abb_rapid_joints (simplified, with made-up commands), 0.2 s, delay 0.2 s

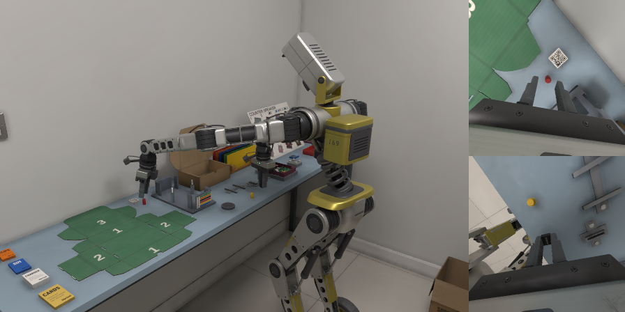R joints 79 -11 -102 94 -102 81 20, 268 129 47, 0 0 -100, 100 -5 0, 17. L joints 80 61 -99 45 -86 64 27, 501 600 55, 15 13 -98, 66 -75 0, 35. Torso joints 391. Base. Camera -900 1265 727, 73 -61 -32, -64 -77 0
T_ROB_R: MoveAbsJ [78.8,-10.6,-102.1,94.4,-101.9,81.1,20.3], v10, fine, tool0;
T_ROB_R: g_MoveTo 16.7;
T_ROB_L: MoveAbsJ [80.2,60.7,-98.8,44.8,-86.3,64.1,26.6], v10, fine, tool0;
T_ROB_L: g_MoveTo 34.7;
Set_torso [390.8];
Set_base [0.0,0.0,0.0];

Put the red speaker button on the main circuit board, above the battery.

T_ROB_R: MoveAbsJ [82.7,0.2,-96.5,103.9,-98.7,85.7,44.1], v300, fine, tool0;
T_ROB_R: g_MoveTo 0.0;
Set_base [0.1,0.0,0.0];
